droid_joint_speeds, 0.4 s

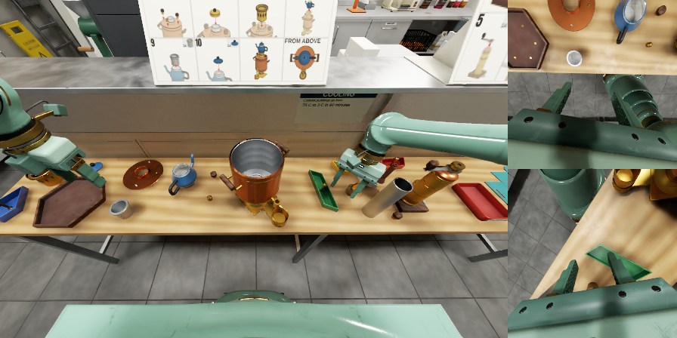R joints 98 55 -113 96 129 -84 -79, 440 -294 129, -22 18 -96, 67 74 -2, 55. L joints 106 85 -94 119 130 -113 60, 381 408 269, 1 -1 -100, -20 -98 1, 74. Torso joints 323. Base. Head 0 52. Camera 147 0 602, 62 0 -78, 0 -100 0

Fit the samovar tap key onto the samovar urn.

[-0.16, -0.18, 0.08, -0.64, 0.28, -0.42, -0.93, 0.50, 0.05, 0.10, 0.06, -0.19, 0.15, -0.22, -0.17, 0.33, -0.003, 0.000, 0.000, 0.000, 0.00, 0.00]
